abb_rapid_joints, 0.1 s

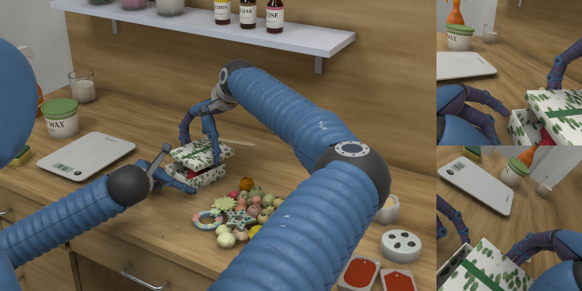R joints 99 2 -92 58 110 -54 -23, 860 258 72, -9 4 -99, 27 96 1, 100, tips 15 -15 142, 24 100 142, 7 100 142, -9 35 60. L joints 37 37 -33 121 -8 -92 128, 779 280 24, 79 -22 -58, -27 -96 0, 77, tips 15 22 140, 15 -106 142, 6 -34 80, -8 -31 70. Torso joints 225. Camera -115 -473 743, 72 50 -47, 56 -83 -3
T_ROB_R: MoveAbsJ [98.8,2.1,-91.9,58.3,109.8,-54.2,-22.8], vmax, fine, tool0;
T_ROB_R: g_MoveTo 100.2;
T_ROB_R: Set_thumb [15.2,-15.0,141.6];
T_ROB_R: Set_index [23.6,100.1,142.2];
T_ROB_R: Set_middle [6.5,100.3,142.1];
T_ROB_R: Set_ring [-8.9,34.9,59.7];
T_ROB_L: MoveAbsJ [36.9,37.4,-32.9,121.3,-8.4,-91.7,127.6], vmax, fine, tool0;
T_ROB_L: g_MoveTo 77.1;
T_ROB_L: Set_thumb [15.5,22.4,140.2];
T_ROB_L: Set_index [15.4,-105.6,142.4];
T_ROB_L: Set_middle [6.1,-33.8,80.0];
T_ROB_L: Set_ring [-8.5,-31.4,70.2];
Set_torso [224.8];

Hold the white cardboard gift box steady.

T_ROB_R: g_MoveTo 84.8;
T_ROB_R: Set_thumb [15.5,-10.5,142.6];
T_ROB_R: Set_index [23.4,97.4,142.5];
T_ROB_R: Set_middle [6.6,98.1,142.1];
T_ROB_R: Set_ring [-8.9,34.2,60.0];
T_ROB_L: MoveAbsJ [36.9,36.7,-33.2,120.0,-9.0,-90.7,127.7], vmax, fine, tool0;
T_ROB_L: g_MoveTo 77.5;
T_ROB_L: Set_thumb [15.2,23.0,140.7];
T_ROB_L: Set_index [15.3,-105.7,142.6];
T_ROB_L: Set_middle [6.6,-33.8,80.0];
T_ROB_L: Set_ring [-8.5,-32.2,70.6];
